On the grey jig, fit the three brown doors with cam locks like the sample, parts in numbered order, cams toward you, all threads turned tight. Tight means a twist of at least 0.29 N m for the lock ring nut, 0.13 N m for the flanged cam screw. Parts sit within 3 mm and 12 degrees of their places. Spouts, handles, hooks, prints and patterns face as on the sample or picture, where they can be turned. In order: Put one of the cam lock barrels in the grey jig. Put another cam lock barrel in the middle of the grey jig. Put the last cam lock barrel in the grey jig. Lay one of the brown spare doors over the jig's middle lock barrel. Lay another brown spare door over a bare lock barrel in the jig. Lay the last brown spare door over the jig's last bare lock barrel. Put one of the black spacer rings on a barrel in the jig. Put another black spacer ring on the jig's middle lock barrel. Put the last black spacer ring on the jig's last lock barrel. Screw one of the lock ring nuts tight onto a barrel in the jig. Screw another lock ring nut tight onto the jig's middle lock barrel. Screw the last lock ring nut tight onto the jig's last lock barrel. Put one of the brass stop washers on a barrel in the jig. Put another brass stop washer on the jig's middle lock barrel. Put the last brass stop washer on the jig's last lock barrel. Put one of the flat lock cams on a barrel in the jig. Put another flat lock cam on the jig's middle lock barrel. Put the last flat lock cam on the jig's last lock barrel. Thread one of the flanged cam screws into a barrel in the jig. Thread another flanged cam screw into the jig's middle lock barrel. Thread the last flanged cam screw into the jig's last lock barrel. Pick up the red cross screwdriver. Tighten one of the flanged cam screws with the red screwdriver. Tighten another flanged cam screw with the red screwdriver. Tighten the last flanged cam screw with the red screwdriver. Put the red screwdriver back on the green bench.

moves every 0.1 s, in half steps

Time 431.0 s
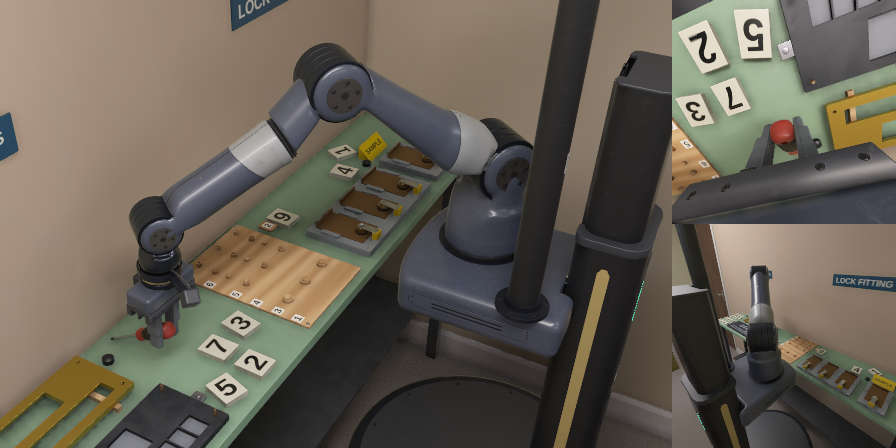C534 R435736511496600503448500414027e503630537

R523550488494500492500
R520548493
R514540495498500497500
R509532496
R504524499
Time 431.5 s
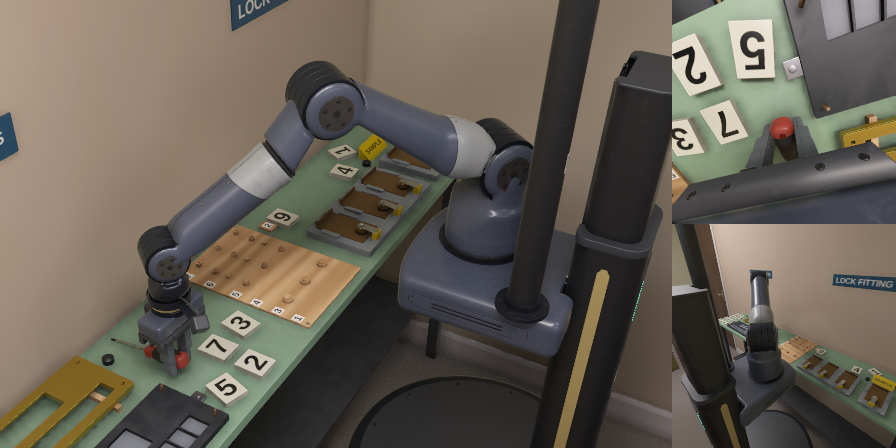C534 R439748509500600500448500414027e500636535

R503516500499500498500
R503510500
hold
hold
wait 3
R504498502
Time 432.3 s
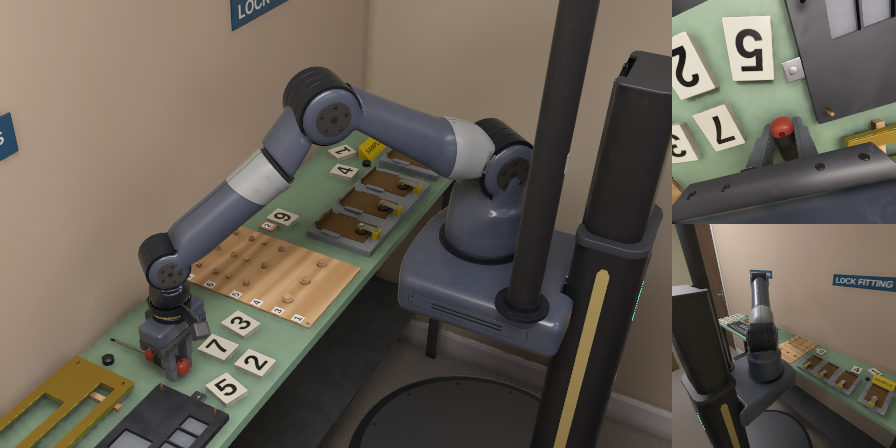C534 R439750508500600500448500414027e499638534

hold
hold
R501498502
hold
R501498502500500500513
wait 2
